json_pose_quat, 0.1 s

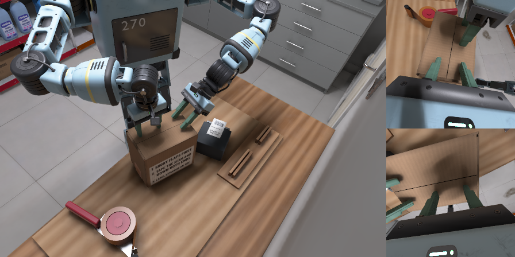R 468 -151 217, 0 0 -100, 13 -99 0, 60. L 480 -44 220, 9 -71 -70, -99 -11 -1, 45. Base. Camera 1008 -331 938, -52 34 -78, 46 88 8
{"right": {"position": [0.468, -0.151, 0.217], "rotation": [0.001, 0.998, 0.064, 0.002], "gripper": 0.060}, "left": {"position": [0.480, -0.044, 0.220], "rotation": [0.256, 0.686, -0.615, 0.293], "gripper": 0.045}, "base": [0.000, 0.000, 0.000]}

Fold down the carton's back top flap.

{"right": {"position": [0.470, -0.151, 0.214], "rotation": [0.003, 0.998, 0.059, 0.003]}, "left": {"position": [0.481, -0.043, 0.215], "rotation": [0.256, 0.687, -0.615, 0.290]}}
